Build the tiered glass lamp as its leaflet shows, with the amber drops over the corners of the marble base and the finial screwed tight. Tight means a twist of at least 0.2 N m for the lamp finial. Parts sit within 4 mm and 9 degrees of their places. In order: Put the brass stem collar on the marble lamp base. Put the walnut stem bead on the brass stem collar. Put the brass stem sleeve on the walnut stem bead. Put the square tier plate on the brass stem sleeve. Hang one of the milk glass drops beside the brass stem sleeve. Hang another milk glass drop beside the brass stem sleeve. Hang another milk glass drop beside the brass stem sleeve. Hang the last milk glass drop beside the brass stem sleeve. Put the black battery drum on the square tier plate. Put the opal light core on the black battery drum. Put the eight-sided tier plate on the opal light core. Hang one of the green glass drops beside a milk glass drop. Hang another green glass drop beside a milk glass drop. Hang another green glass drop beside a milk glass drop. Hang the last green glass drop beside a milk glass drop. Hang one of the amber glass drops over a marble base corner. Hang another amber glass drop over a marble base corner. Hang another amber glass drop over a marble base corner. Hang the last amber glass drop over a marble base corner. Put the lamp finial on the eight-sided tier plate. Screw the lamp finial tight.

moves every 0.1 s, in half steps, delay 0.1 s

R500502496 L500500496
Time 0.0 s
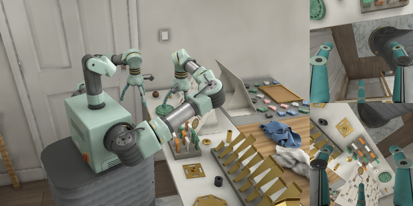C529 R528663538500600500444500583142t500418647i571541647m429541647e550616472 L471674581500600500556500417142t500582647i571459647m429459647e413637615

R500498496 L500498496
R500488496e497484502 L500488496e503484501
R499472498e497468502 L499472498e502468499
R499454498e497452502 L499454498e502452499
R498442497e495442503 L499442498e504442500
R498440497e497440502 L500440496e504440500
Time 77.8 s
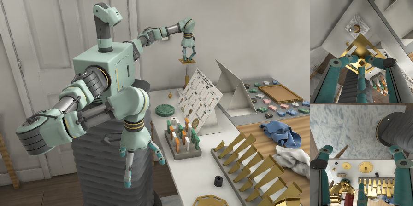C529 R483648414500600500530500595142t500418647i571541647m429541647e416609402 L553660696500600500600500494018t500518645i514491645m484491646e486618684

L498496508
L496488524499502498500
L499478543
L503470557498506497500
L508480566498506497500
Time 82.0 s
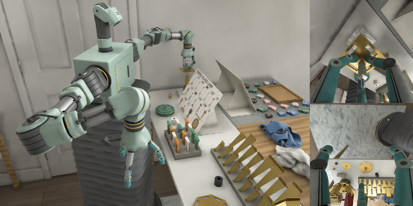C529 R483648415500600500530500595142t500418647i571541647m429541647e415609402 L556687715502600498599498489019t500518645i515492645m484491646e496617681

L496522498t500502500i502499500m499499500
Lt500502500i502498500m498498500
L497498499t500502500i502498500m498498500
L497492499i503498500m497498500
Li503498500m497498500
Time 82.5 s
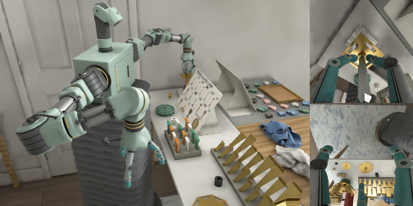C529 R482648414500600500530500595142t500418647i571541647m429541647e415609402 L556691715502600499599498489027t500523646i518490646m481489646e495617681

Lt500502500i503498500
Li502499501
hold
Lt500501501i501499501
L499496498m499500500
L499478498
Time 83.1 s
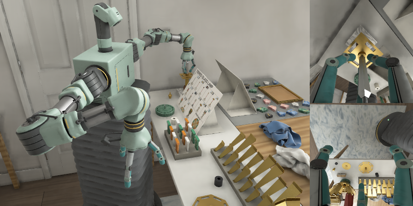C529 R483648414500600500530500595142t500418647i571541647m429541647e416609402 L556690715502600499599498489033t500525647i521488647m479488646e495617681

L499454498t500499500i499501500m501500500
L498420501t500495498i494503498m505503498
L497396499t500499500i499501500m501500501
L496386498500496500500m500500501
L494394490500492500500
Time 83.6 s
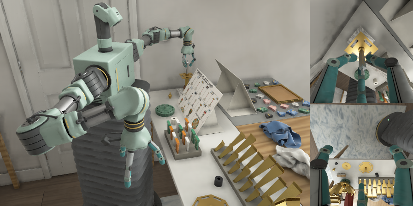C529 R483648414500600500530500595142t500418647i571541647m429541647e416609402 L556674715502600499599497490029t500523646i519489646m480489647e493615682

L485416472501484502500
L476440447501476502500
Re503498498 L468464414499466503500e448522516
L464484390498460501500
L472504372498454501500
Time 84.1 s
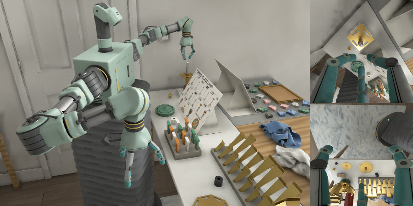C529 R483648414500600500530500595142t500418647i571541647m429541647e416609402 L552660703502600499600498508030t500524647i520489647m480488647e484618685

L479522365499452503500
L491536364499452503500e488522500
L499546366498454501500e505522497
L503552369498454501500e516518495
L503552369498452501500e525506494
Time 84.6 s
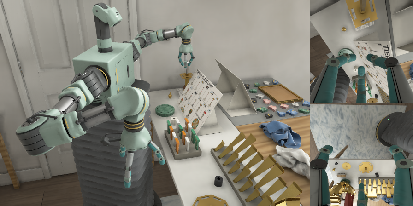C529 R483648414500600500530500595142t500418647i571541647m429541647e416609402 L550667675502600501591498542030t500524647i520489647m480488647e480623685

L501552370498452501500e537498491
L498550369498452501500e540488492
L496548368497452499500e550472490
L493544368497452499500
L490544367498452501500
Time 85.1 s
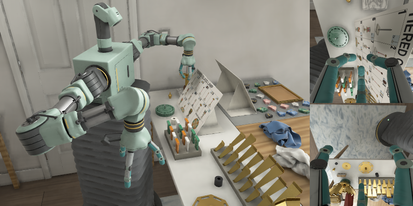C529 R482648414500600500530500595142t500418647i571541647m429541647e416609402 L549678644501600501568498573030t500524647i520489647m480488647e489620683

L487542366498454501500
L487542366498454501500
L485540366497454499500
L486540365496456500500
L485538366496460500500
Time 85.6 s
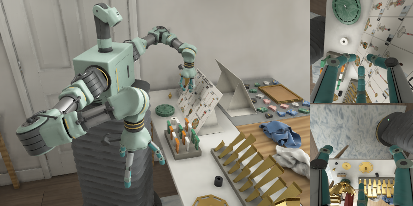C529 R483648414500600500530500595142t500418647i571541647m429541647e416609402 L547685619500600502543498590030t500524647i520489647m480488647e508611675

L486540365497472502500
L489540365498486501500
L492542366
L495542367
L498542369
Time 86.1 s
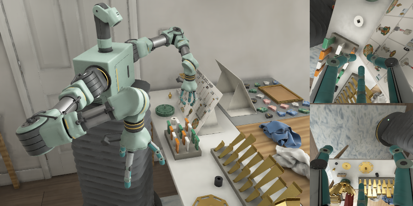C529 R483648414500600500530500595142t500418647i571541647m429541647e415609402 L545693590499600501532499595030t500524647i520489647m480488647e533611654

L504542375
L506538393
L506532416e546516415
L504520450
hold
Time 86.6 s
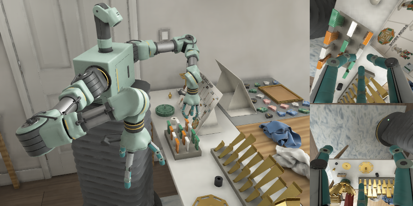C529 R483648414500600500530500595142t500418647i571541647m429541647e415609402 L547701568499600501532499595030t500524647i520489647m480488647e546616633

hold
L499502503
hold
L498506501
L499520503499500498500
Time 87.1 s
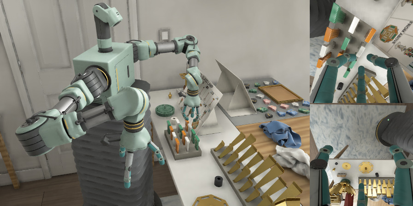C529 R482648414500600500530500595142t500418647i571541647m429541647e415609402 L547701568499600500532500595030t500524647i520489647m480488647e546616632

L500538507
L498558508
L498570508499498498500t500495500i496502500m504503500
L498562504m505503500
L499546503t500494500i495502500m505503500
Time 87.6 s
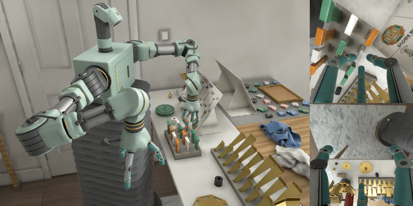C529 R482648414500600500530500595142t500418647i571541647m429541647e415609402 L547712568500600500531500595024t500520647i518490647m482490647e546624632

L498526501t500494500i495503500m505503500
Lt500494500i499500500m505503500
Lt500497498i495503497m505502497
Lt500495497i489507494m509504495
Lt500492494i483510490m512505492
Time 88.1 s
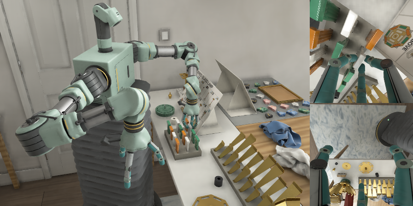C529 R482648414500600500530500595142t500418647i571541647m429541647e415609402 L547715568501600500531500595016t500515646i517490647m487494646e546626631

Li484510491m511504494
Lt500491496i483510491m511502495
Lt500492497i485510493m510500497
Lm510499497
Lt500493497i485511492
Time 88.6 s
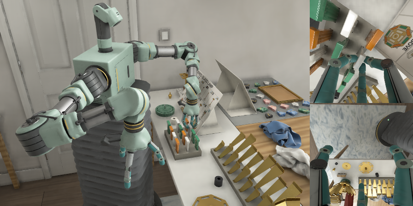C529 R482648414500600500530500595142t500418647i571541647m429541647e415609402 L547715568500600500531500595012t500513645i516490647m490496645e546626631

hold
L500502504m510498496
hold
hold
hold
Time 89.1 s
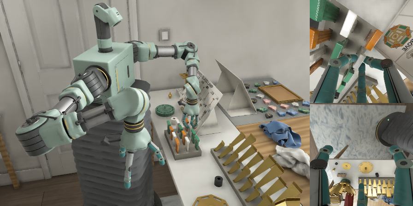C529 R482648414500600500530500595142t500418647i571541647m429541647e415609402 L547715569500600500531500595012t500513645i517490647m490496645e546626632

L499480503t501494497i484512491m510497497
L499454503
L499416503t500493496i484509491m510504494e500438514
L499392503e498424515
L502374503e494412513
L508368505e489412521
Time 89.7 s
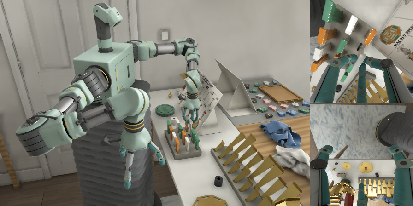C529 R483648414500600500530500595142t500418647i571541647m429541647e415609402 L547701569501600500531500595010t500512644i516490647m491499643e545614635

L525372513i485511492m508499497e483418522
L540378527499502503500e475422532
L551396548
L551412570
L543432596499500503500t500495498m509498497
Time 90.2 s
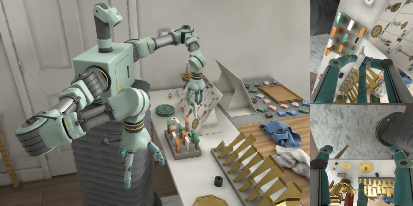C529 R482648414500600500530500595142t500418647i571541647m429541647e415609402 L554675574500600499532501595010t500511644i516490647m491499643e539600643

L530448616
L512462629i485512491m509497497
L498472636501500502500
L486480636
L478484634501500502500
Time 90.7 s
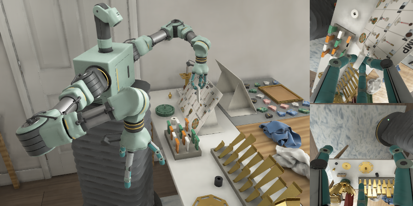C529 R482648414500600500530500595142t500418647i571541647m429541647e415609402 L559664599498600499532502595010t500511644i517490647m492498643e523600662

L472486633501500502500
L466488634
L463490634501502502500
L461492633
L459492631502500503500i485513490m509496497
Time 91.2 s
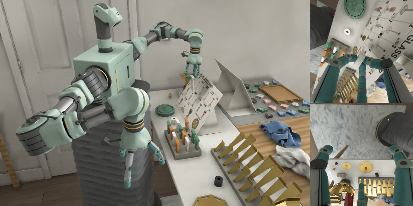C529 R482648414500600500530500595142t500418647i571541647m429541647e415609402 L553661627497600498532503595010t500512644i517490647m492498643e502610678

L459492631502500503500
L459492631
L459492631501500502500t500494497i483509491m507502496
L461492633502500503500
L462492635502500503500e439498515
